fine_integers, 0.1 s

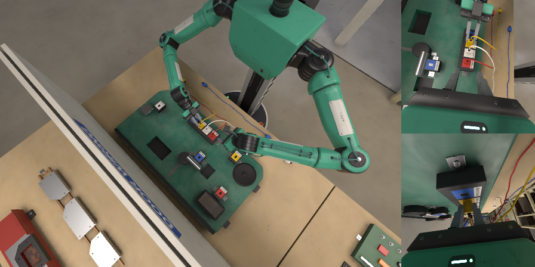R 489 -20 102, -1 74 -67, -100 -3 -1, 21. L 486 153 212, 0 -58 -81, -100 -2 1, 42. Base. Camera 788 293 1145, -23 -24 -94, -71 71 0
48854,-2005,10222,-17524,17024,7688,2082,48560,15271,21177,18815,-18415,5914,4173,0,0,0

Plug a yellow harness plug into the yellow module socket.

48817,-1978,8773,-17685,17234,7544,0,48654,15278,21158,18819,-18410,5895,4173,12,-2,-1
